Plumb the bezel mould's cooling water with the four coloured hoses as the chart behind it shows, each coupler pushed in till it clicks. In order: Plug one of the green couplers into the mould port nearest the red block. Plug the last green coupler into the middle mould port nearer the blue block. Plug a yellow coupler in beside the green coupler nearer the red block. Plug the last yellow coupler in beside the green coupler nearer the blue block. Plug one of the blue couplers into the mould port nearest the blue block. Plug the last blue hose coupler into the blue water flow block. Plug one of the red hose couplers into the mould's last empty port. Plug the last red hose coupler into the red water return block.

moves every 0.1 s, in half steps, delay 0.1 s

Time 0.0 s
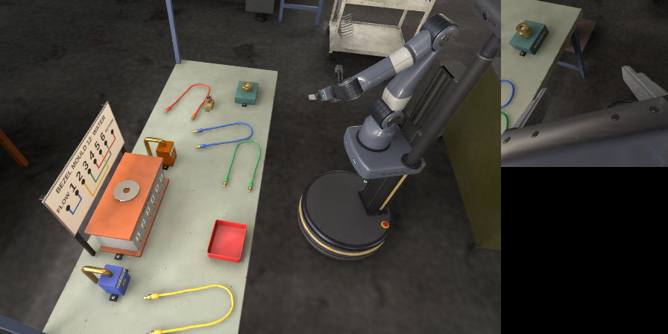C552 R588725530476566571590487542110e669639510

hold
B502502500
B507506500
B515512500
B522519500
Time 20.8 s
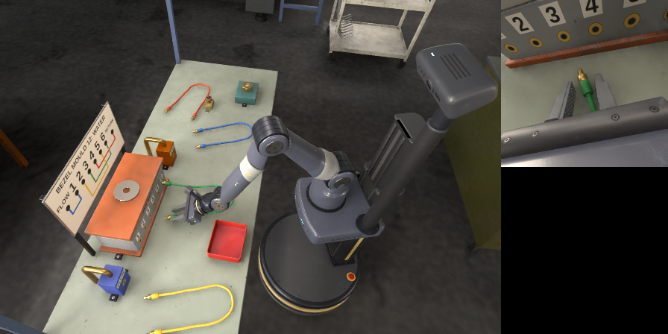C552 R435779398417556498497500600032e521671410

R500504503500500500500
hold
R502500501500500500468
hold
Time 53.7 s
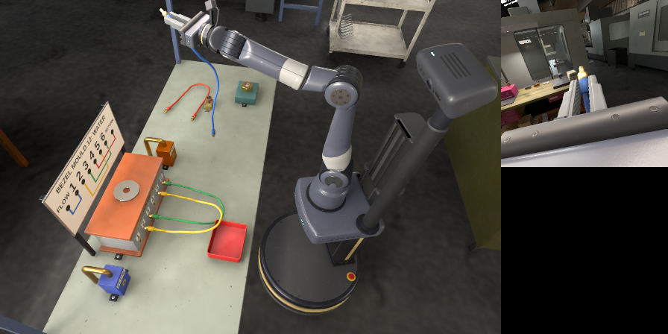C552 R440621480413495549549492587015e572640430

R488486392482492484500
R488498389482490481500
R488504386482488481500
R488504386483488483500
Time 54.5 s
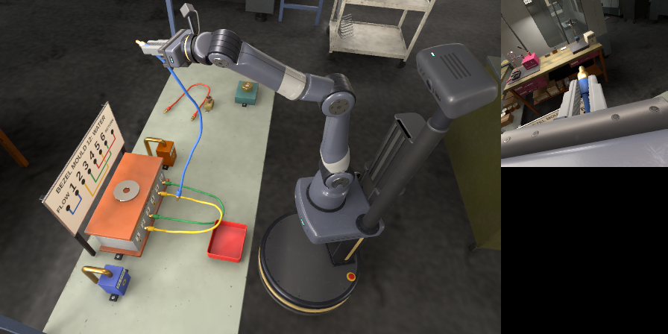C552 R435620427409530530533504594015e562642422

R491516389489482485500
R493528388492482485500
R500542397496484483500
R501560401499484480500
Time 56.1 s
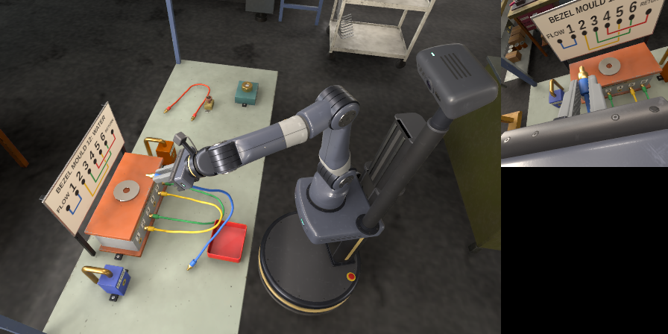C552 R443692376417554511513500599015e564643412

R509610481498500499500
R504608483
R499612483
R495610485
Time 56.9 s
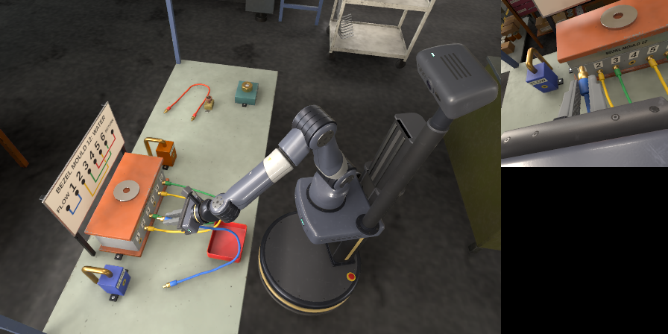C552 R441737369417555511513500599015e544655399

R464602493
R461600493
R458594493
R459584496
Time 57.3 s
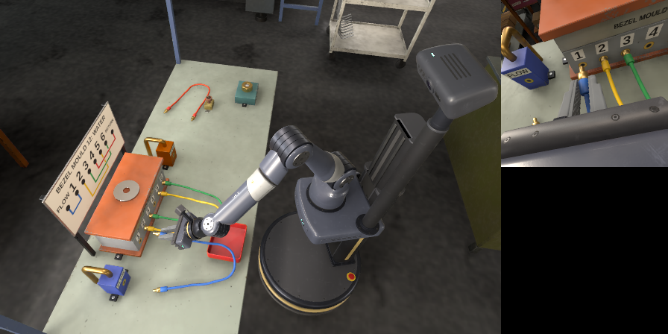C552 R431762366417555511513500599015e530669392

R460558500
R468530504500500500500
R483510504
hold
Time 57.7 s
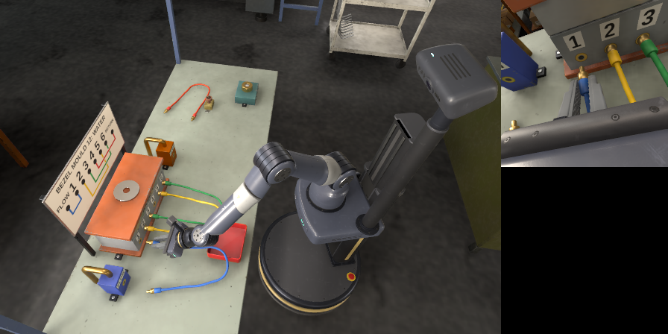C552 R424771366417555511513500599015e523677390

hold
hold
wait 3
R502496504
hold
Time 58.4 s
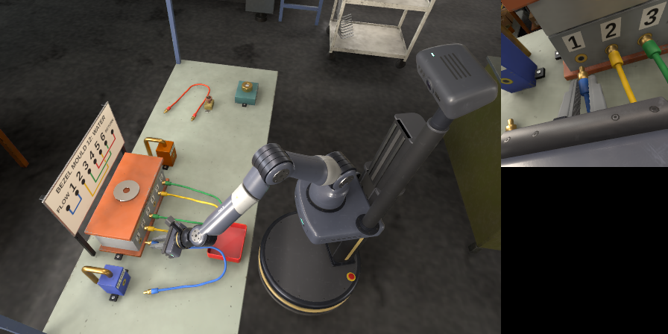C552 R424771367417555511513500599015e523677390

R502498504
hold
hold
R493498505
R485496505
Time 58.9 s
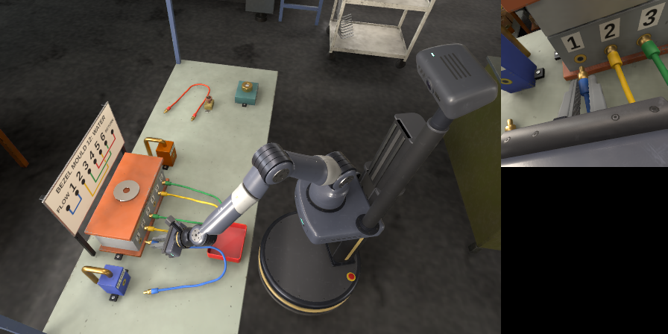C552 R423771367417555511513500599015e523677390

R480498504
R483498504
R485498505
R486496504
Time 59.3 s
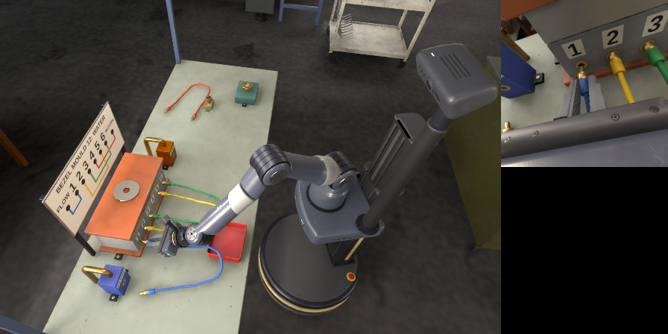C552 R419771367417555511513500599015e521679391

R492496503
hold
hold
R486496504
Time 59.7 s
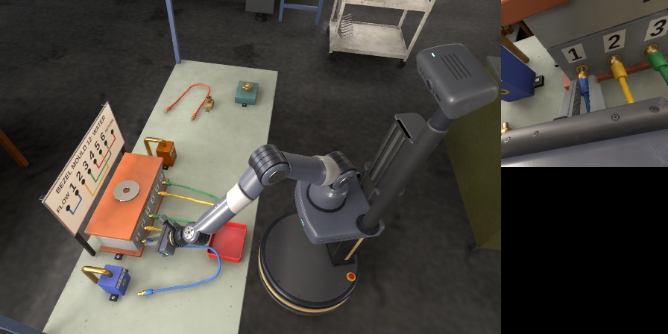C552 R419771367418556511513500599015e521680391

R474496506
R465496507
R461496508
R459496507
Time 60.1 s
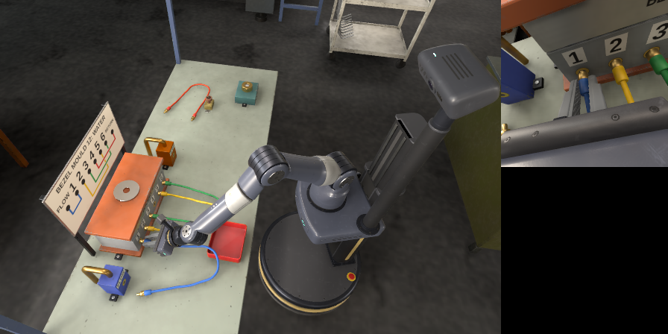C552 R417771368419557511513500599015e520681391

hold
hold
hold
hold
R486498504
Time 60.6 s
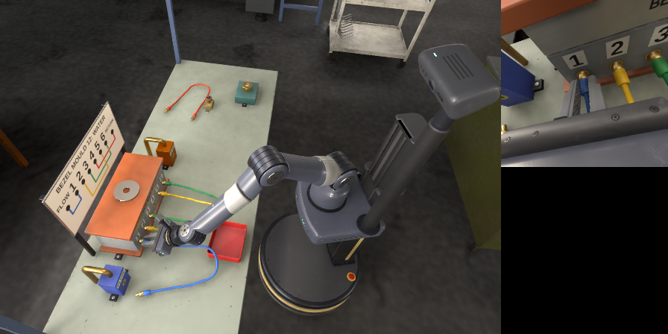C552 R416771368419557511513500599015e519682391

R502498501
R504498501
hold
hold
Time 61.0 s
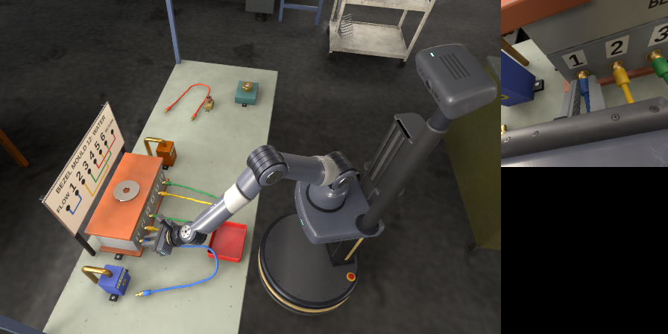C552 R416771368417555511513500599015e520681391

hold
hold
hold
R504496501
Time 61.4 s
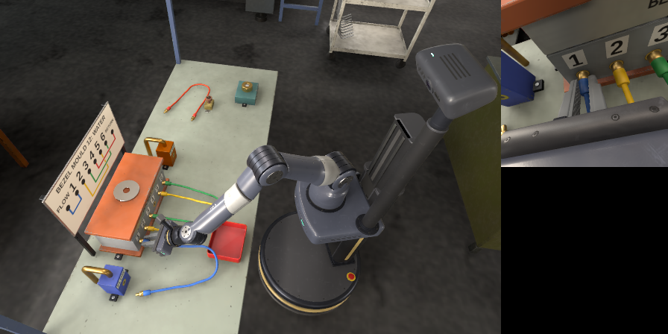C552 R416771368417555511513500599015e520681391

hold
hold
R506498500500500500517
hold
hold
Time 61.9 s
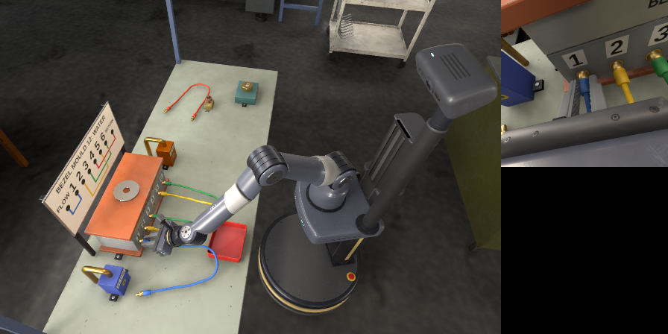C552 R417771368417555511513500599030e520681391

R503496503
hold
hold
R508490499
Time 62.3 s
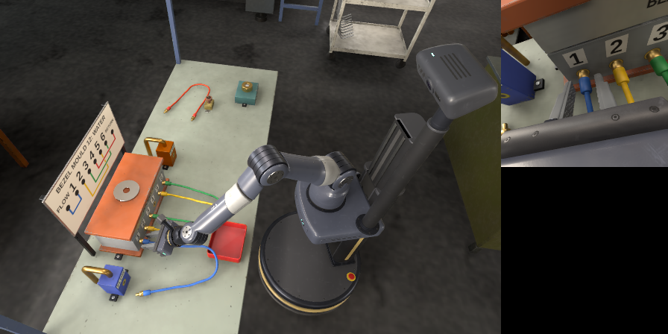C552 R417771368417555511513500599032e520681391

R523472498
R536450489499498502506
R546434471499494502500
R542440446499488502507
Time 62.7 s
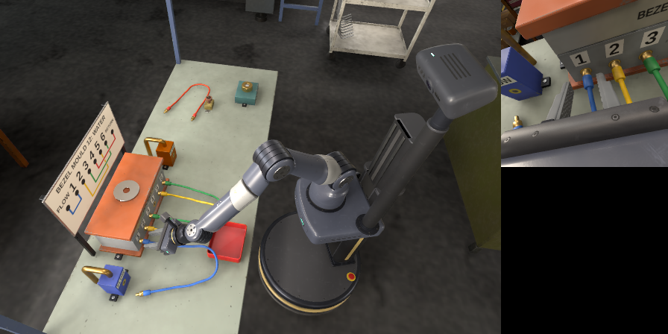C552 R425760363417555508510501600042e527672391

R527460420500482503500
R510488403500478503500
R503512396499476502500
R499536406500478500500
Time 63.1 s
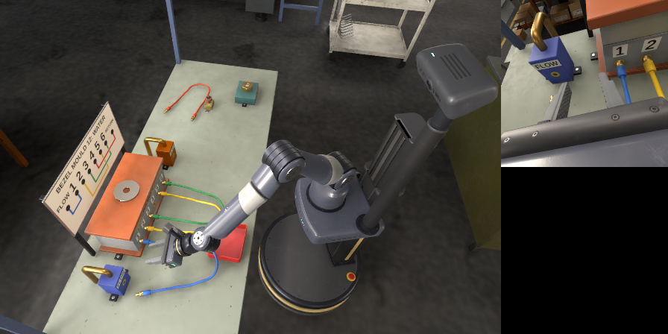C552 R427758345416554496496501600045e530673386

R497550421501482498500
R499550441501486498500
R499540462498490499500
R500524479
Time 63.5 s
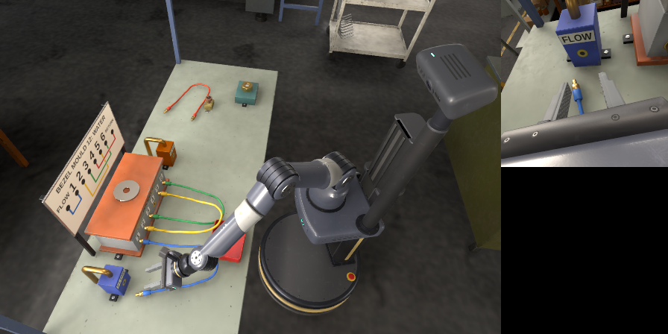C552 R426770330417555487485500599045e526682379

R501508493500498500500
R502500501
R502498504
hold
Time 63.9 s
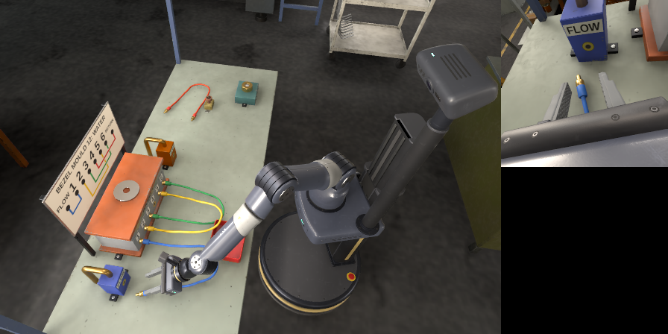C552 R426770330417555487485500599045e526684378

R500504497500498500487
R496518486500494500500
R493530481500492500500
R492532485500494500500
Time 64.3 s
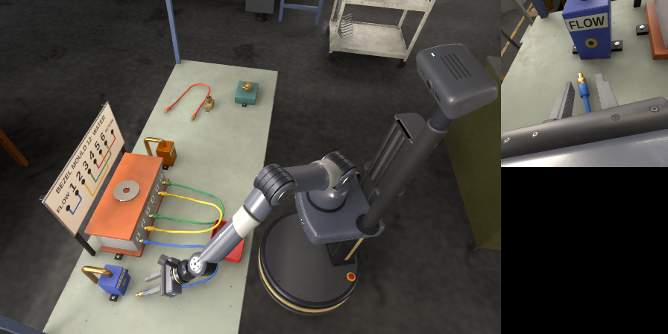C552 R425775326418555484480500598032e524687377

R494530492500496500500
R494526498
R496516502
hold
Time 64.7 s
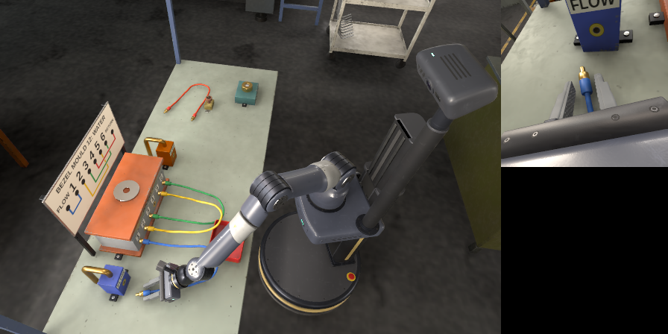C552 R424780325418555483479500598032e522692376

hold
hold
R500498503499500502468
hold
R502498504500500500500
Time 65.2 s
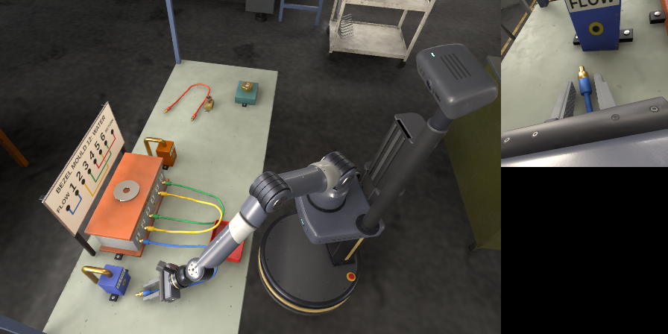C552 R424780326418555483479500598018e522692376

hold
hold
R502498501
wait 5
R500498503
hold
hold
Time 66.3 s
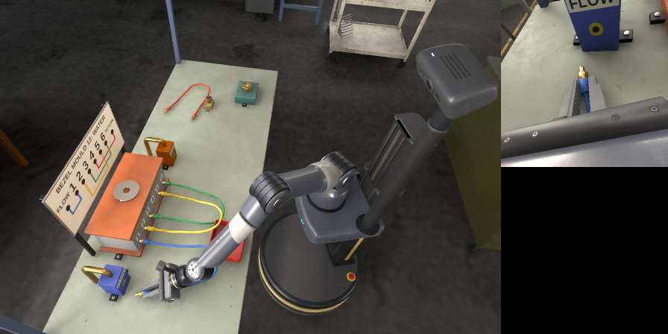C552 R424780326418555483479500598015e522692376

hold
R502482504500502500500
R503468505500506500500
R503462505499516502500
R501472508499526502500
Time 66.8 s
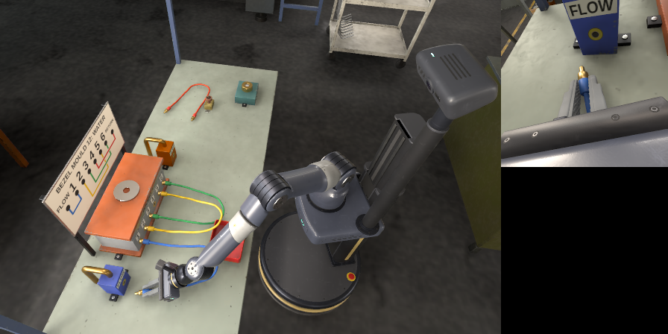C552 R424776326418555485482500598015e524690376

R499476510499530502500
R499478510500530500500
R495482515500530500500
R488488516500526500500
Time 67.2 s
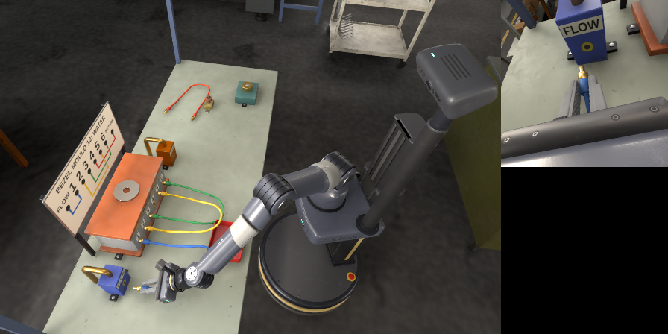C552 R423772328416554506507500600015e525692372

R480494511500514500500
R474498509
R483498507
R496498505
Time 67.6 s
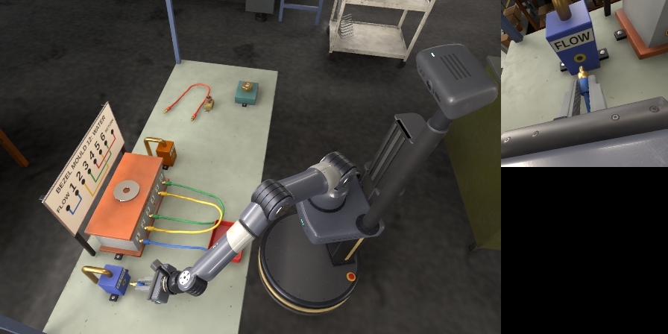C552 R419771330417555511513500599015e523697372

hold
hold
R493496502
R487496502
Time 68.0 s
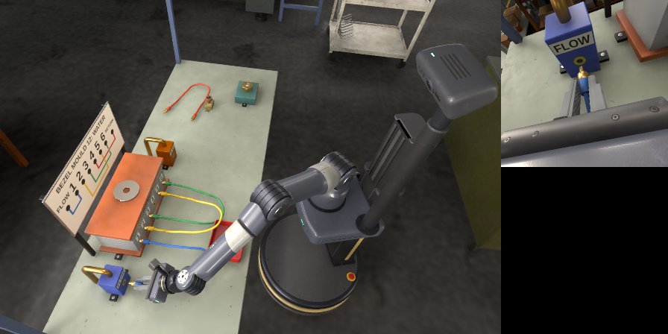C552 R417771330417554511513500599015e523697372

R485498505
R488498505
R486498504
R487498502
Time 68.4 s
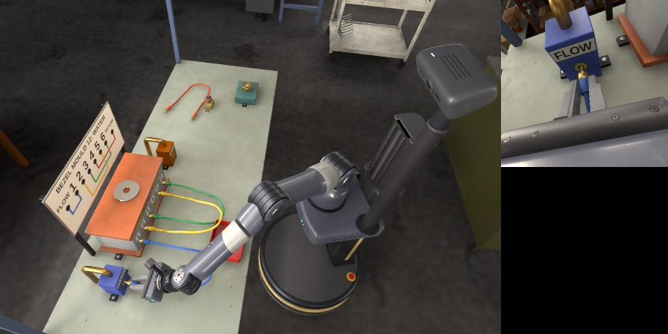C552 R414771330417555511513500599015e521700373

R493496505
R495496503
hold
hold
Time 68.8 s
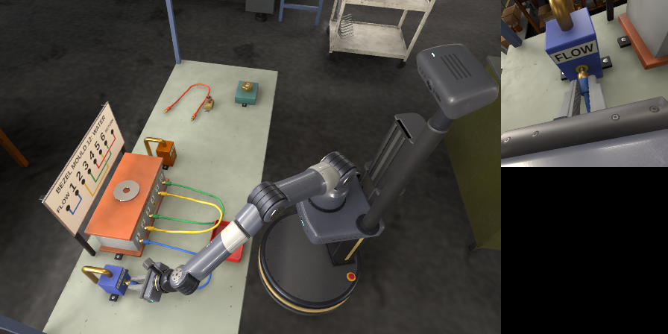C552 R414771330417555511513500599015e521700373

R485496505
R472496508
R464496508
R460496510
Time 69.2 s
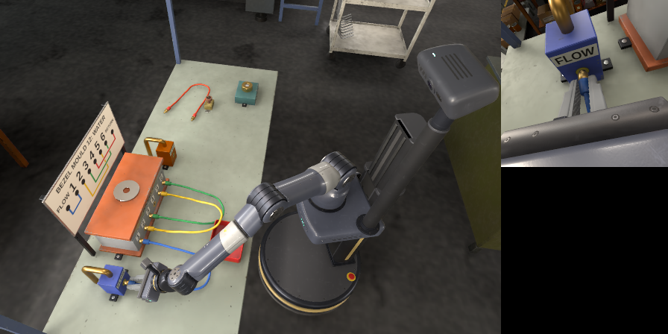C552 R413771330418556512514500599015e520703373

R461496508
hold
hold
R486498504
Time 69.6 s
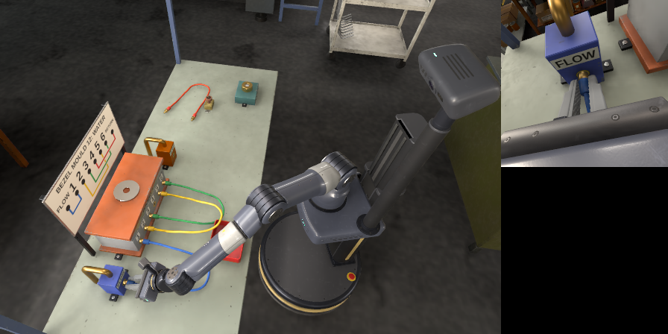C552 R412771331418556512514500599015e519704373

R500498503
R503498503
R502496504
R500496506
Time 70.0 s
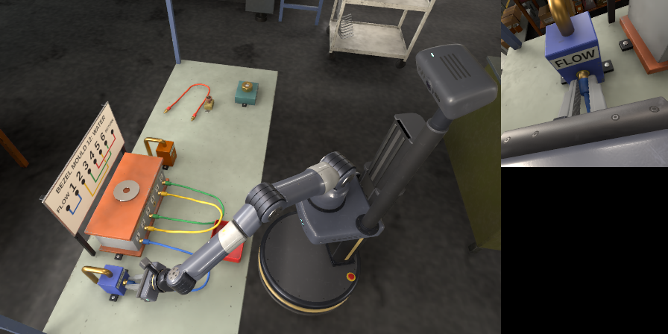C552 R412771331417555511513500599015e520702373

hold
R500496506500502500517
hold
hold
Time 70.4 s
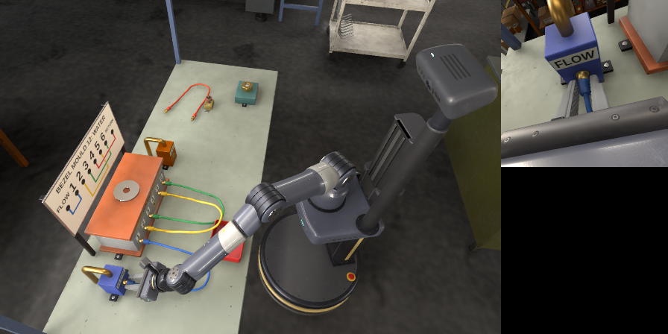C552 R411771331417555511514500599029e520702373

hold
R504496501
R514482499
R524464497
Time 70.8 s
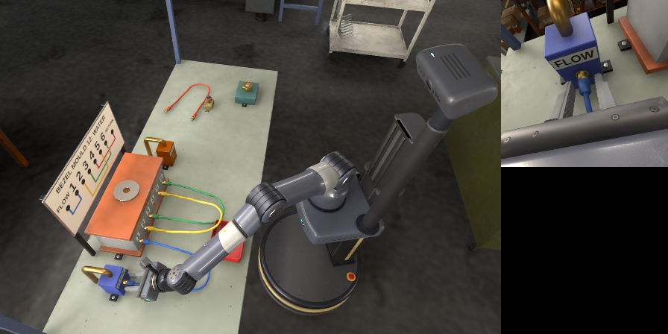C552 R413770331417555511514500599032e521700373

R538446496
R545436497
R548432497
R542442497500500500500
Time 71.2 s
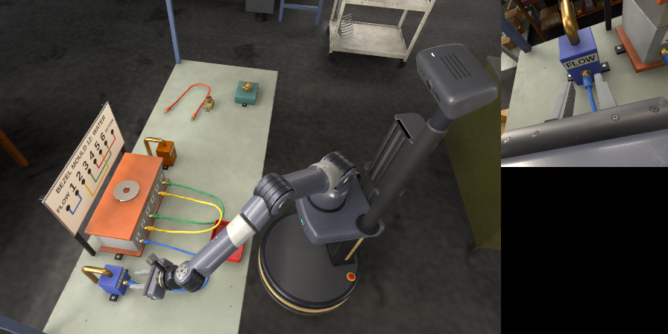C552 R421758330417555511514500599032e527687374

R535452496
R524468500
R513484501
hold
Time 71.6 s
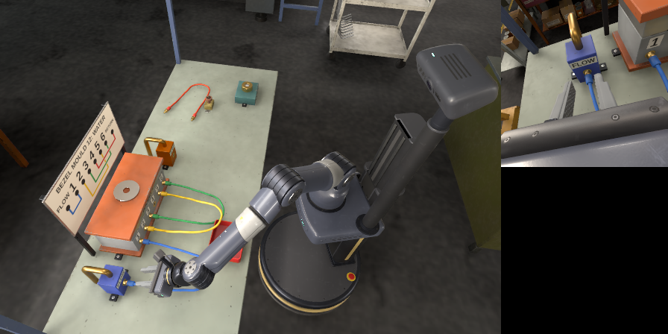C552 R427750329417555511514500599032e531681375

hold
hold
B499497500
B497488500
R502496504 B493475500
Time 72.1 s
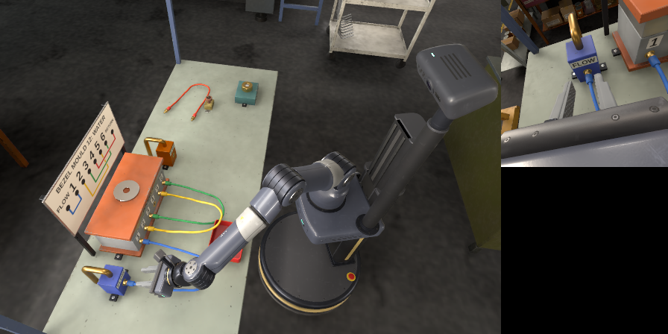C552 R427751329417555511514500599032e531681377

B489463500
B487452500
B485445500
B484442500
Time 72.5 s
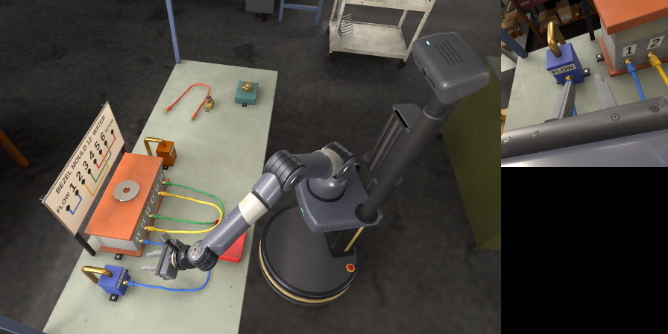C552 R429750348417555511514500599032e534681397

B483441500
B484442500
B485447500
B487454500
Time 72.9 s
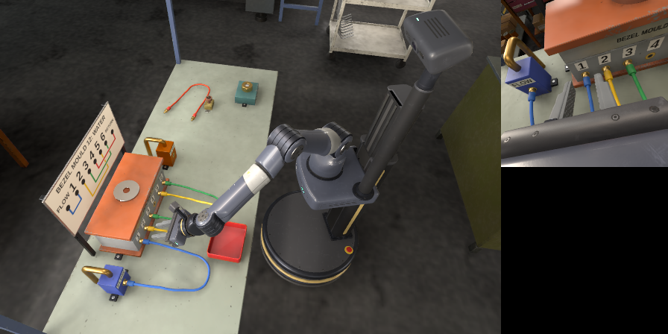C552 R432750377417555511514500599032e536681422

B490464500
B494476500
B497488500
hold
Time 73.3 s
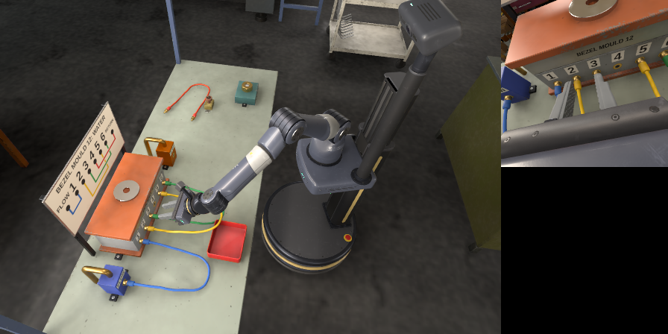C552 R433750388417555511513500599032e538681434

hold
hold
hold
R509496529503502497500
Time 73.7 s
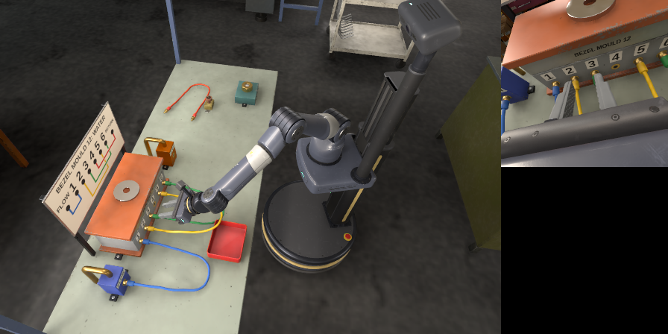C552 R433750388417555511514500599032e538681434

R517496557504502495503
R522494585505498494500
R524494598505492494500
R526492607504486493500
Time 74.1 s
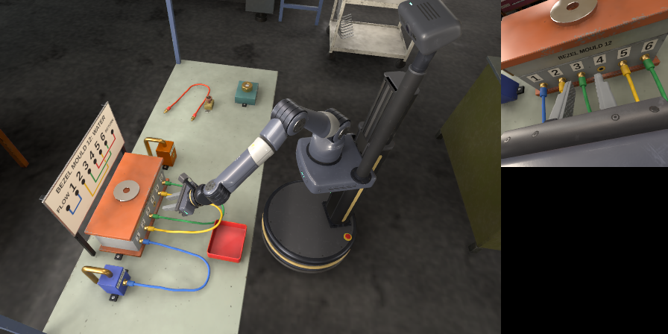C552 R436750401419557512513496599032e540671443

R525494606502480494504
R522496606500474497500
R522496606498470496500
R518498608497468495500
